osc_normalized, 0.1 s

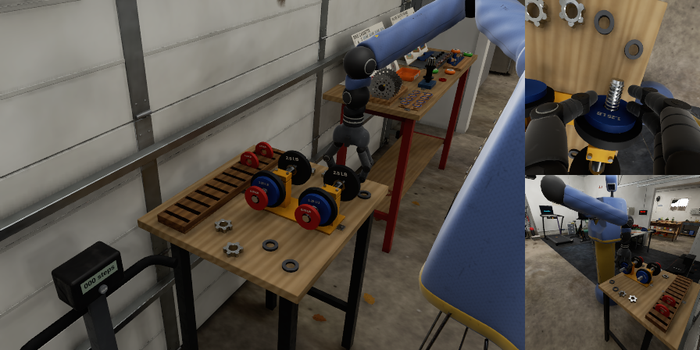R 601 -259 115, 0 0 -100, -94 -34 0, 50, tips 0 -37 177, 15 35 178, -15 36 178. Base. Camera -74 807 831, 61 -62 -50, -71 -70 1

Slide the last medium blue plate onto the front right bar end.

[-0.002, 0.002, 0.000, 0.000, 0.000, 0.000, 0.34, 0.000, 0.000, 0.000, 0.000, 0.000, 0.000, 0.000, 0.000, 0.000, 0.000, 0.000, 0.000]
